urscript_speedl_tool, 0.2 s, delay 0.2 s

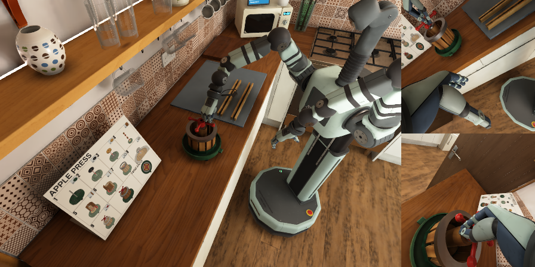R 37 748 736, 1 100 -2, -54 -1 -84, 0, tips 12 34 104, 15 42 105, 6 36 57, -8 34 51. L 375 781 636, 39 92 8, 91 -37 -17, 81, tips 13 10 103, 18 -89 104, 3 -89 105, -11 -90 102. Base. Camera 941, -1 75 66, 100 1 0

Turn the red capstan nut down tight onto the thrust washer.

speedl(in_tool([-0.075, 0.112, 0.002, 0.00, 0.00, 0.00]), a=5) # right
rq_move(255) # right
set_thumb([0.000, 0.005, 0.001]) # right
set_index([0.000, 0.000, 0.000]) # right
set_middle([0.000, 0.000, 0.000]) # right
set_ring([0.000, 0.000, 0.000]) # right
speedl(in_tool([0.000, 0.000, 0.000, 0.00, 0.00, 0.00]), a=5) # left
rq_move(0) # left
set_thumb([0.000, 0.000, 0.000]) # left
set_index([0.000, 0.000, 0.000]) # left
set_middle([0.000, 0.000, 0.000]) # left
set_ring([0.000, 0.000, 0.000]) # left
set_base([0.000, 0.000, 0.00])
